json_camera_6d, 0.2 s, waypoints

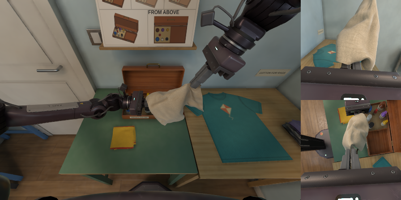R 138 -53 349, -39 58 71, 9 -74 66, 2. L 36 14 504, 100 2 -7, -6 75 -66, 2. Base. Head 0 48. Camera 1432, 0 -67 -75
{"right": {"position": [0.138, -0.053, 0.349], "rotation": [-0.915, -0.324, -0.239, 0.090, -0.744, 0.662], "gripper": 0.002}, "left": {"position": [0.036, 0.014, 0.504], "rotation": [-0.041, -0.662, -0.749, -0.062, 0.750, -0.659], "gripper": 0.002}, "base": [0.000, 0.000, 0.000], "head": [0.000, 0.838]}

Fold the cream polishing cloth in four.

{"right": {"position": [0.155, -0.045, 0.366], "rotation": [-0.910, -0.351, -0.220, 0.126, -0.740, 0.661], "gripper": 0.001}, "left": {"position": [0.023, 0.007, 0.506], "rotation": [0.115, -0.647, -0.753, -0.098, 0.747, -0.657], "gripper": 0.000}, "base": [0.000, 0.000, 0.000], "head": [0.000, 0.838]}
